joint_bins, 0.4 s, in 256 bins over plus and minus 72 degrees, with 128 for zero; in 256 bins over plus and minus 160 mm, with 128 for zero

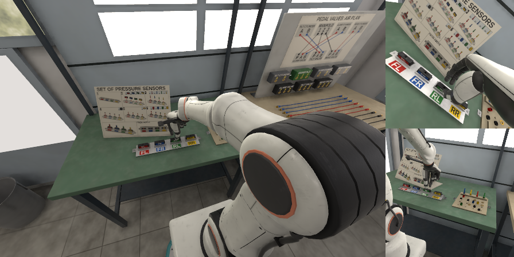R joints -3 -7 128 6 26 -19, 556 68 929, -1 6 -100, 99 11 -1, 25, tips 21 43 176, 34 89 178, 9 89 178, -14 58 91, -30 56 84. Torso joints 422. Base. Camera 19 132 1492, 68 -21 -70, -30 -95 0

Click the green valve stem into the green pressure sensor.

141 128 121 128 137 113 46 128 128 128 128 128 128 128 128 128 128 127 129 128 128 128 128 128 128 128
